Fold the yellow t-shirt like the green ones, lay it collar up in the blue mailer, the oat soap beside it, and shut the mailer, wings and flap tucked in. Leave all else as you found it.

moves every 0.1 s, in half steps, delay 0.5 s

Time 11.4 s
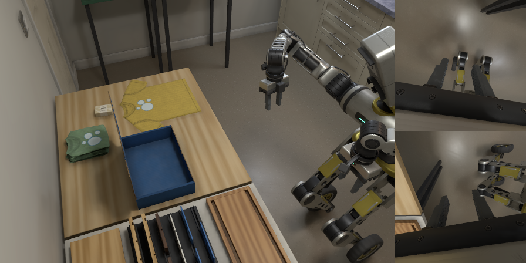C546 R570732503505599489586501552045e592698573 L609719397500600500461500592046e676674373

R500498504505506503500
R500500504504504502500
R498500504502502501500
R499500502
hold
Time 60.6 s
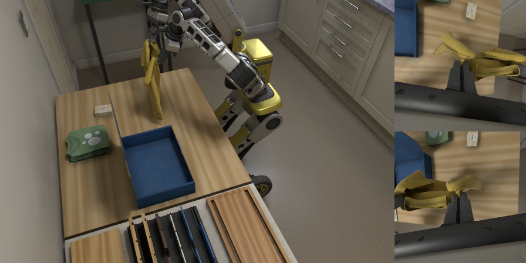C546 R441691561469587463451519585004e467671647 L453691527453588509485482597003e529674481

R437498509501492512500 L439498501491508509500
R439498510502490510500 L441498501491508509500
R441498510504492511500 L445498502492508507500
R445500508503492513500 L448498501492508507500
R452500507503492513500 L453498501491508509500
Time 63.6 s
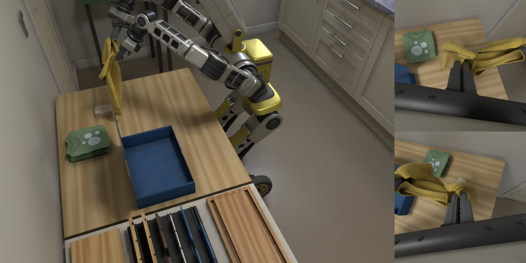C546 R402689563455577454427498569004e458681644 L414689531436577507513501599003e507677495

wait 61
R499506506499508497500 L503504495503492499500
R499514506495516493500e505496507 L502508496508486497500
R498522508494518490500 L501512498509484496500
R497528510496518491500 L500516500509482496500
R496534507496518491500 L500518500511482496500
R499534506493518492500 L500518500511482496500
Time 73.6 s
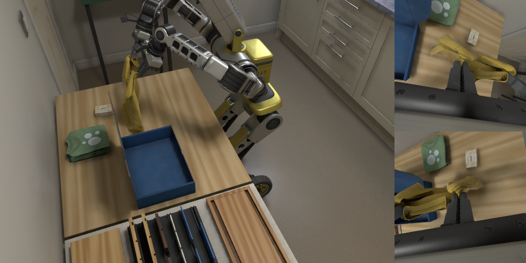C546 R426706553460583462468526591003e461677642 L438703520445583505468474591003e524678479

R534528522502506492500 L536534518504494493500
R536532523502506492500 L539538520504494493500
R537536523502506492500 L541542521505494491500
R537538523500506491500 L541542521506492492500
R538540522501506489500 L541542521506492492500
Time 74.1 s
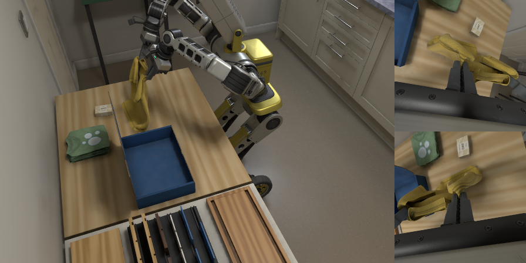C546 R433712558463585463474529592003e462677649 L445710524448585506462471588003e528678477

R538538522503506490500 L541542521504494493500
R537536521502506492500 L538540517504494493500
R533534519500506491500 L536536518505494491500
R528530516500506491500 L530532515505494491500e504496500
R522524514502506492500 L526528511505494491500
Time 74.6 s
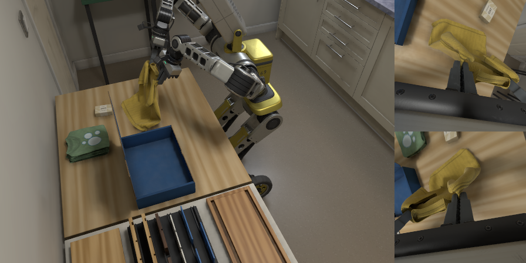C546 R443722565468588466482530594003e463679655 L455721530453588507455470584003e531680475

R518518509502506492500 L521520508505492494500
R512512506502506492500 L512512506505494494500
L507506504503496495500
R501502503501502498500
R500500500
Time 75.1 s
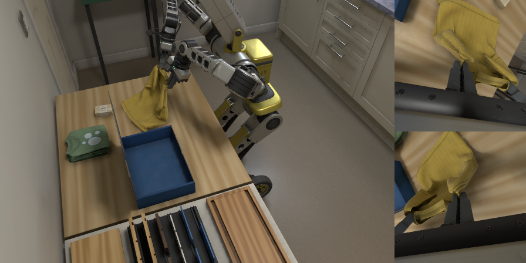C546 R451730569473591468489530595003e463680659 L464730535459591508449470581003e532680474

hold
hold
hold
hold
R503504504502502496500 L504504502501492498500
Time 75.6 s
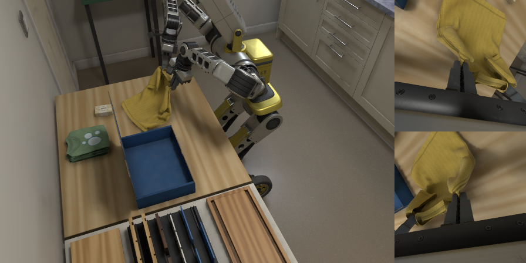C546 R453732570475592469494530595003e463681659 L465732536462592509445470578003e531680474

R506510505501502494500 L509510505503484495500
R507520508501504494500e502502505 L514518507504482493500
R510526512502504492500e502502505 L520526510504482493500
R513530513502504492500 L525532513505482494500
R515536514502504492500 L528536516504482493500
R515538514502504492500 L529538517504482493500
R515538514504504493500 L529538517504482493500
R515536514504504493500 L526534515505482494500
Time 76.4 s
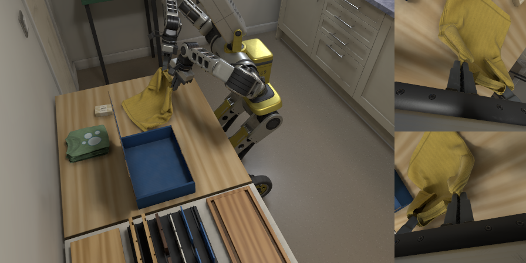C546 R455736572479593471497529596003e463681660 L468736537465593507435470570003e531678476

R513532513502504492500 L523532512504482493500
R512528511501512494500 L521530511504478493500e491486518
R512528511502518492500 L520528510505474494500e493484519
R512528511502522492500 L518528509505474494500
R512530511504522493500 L518528509505474494500
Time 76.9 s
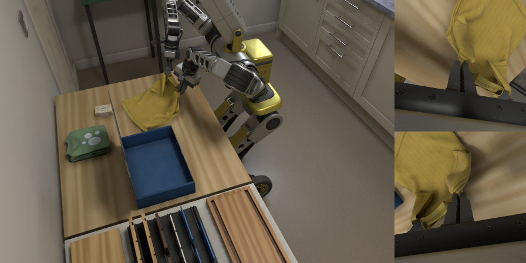C546 R459746576485595473503527596003e461685662 L476746542469595505422472556003e528676479

R512528513504522493500 L518528509505474494500
R512528511502522492500 L518528509505474494500
R512526511502522492500 L519528507505474494500
R511524510504522493500 L515524505505474494500
R510520507504522493500 L512520506505474494500
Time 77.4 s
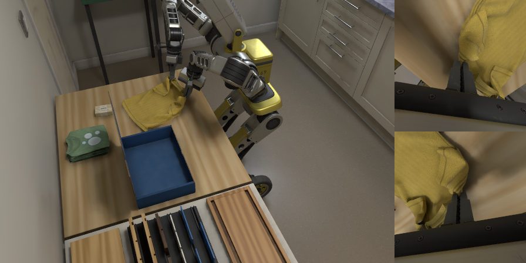C546 R462754579488597477520525595003e460685661 L481754545474597503410475535003e525673484

R508518506502522492500 L511518505504472493500
R506512505502522492500 L510512503504472493500
R504508504504520493500 L505506503505476494500
R501504503503512495500 L504504502504486496500
hold
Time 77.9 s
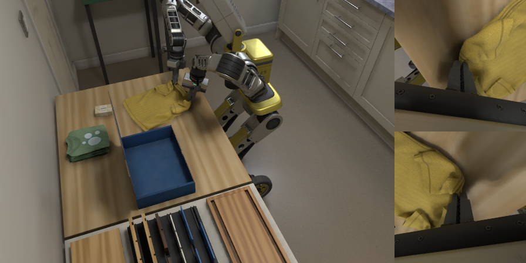C546 R465760581490598481539521590003e459686659 L485760547478598502403478513003e522671488

hold
hold
hold
R502500501503498499510 L503500499499502497510
R504502502505494498513e502494492 L504502500499506493513
